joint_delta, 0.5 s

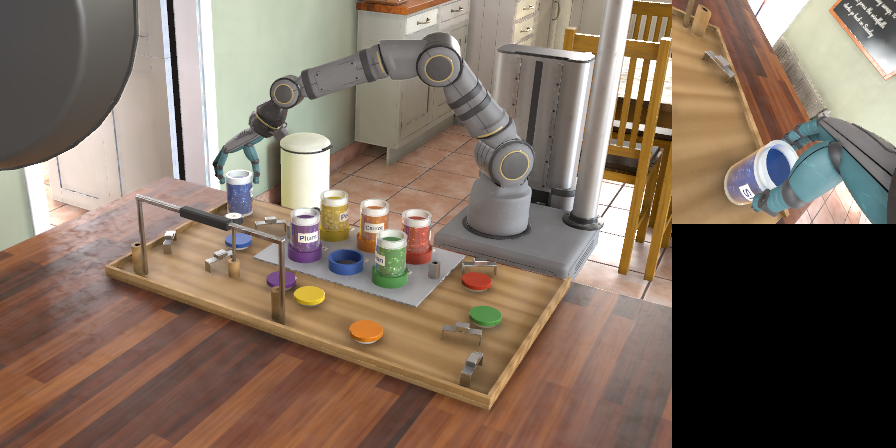R joints 47 30 -20 83 18 33 -13, 343 -486 89, 0 0 -100, 50 -87 0, 59, tips 13 4 105, 20 75 106, 5 76 105. Torso joints 534. Base. Camera 1581 474 705, -78 -46 -42, -51 86 2

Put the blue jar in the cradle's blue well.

R502503503509504488496491t500504499i500495500m500494500 B500500500
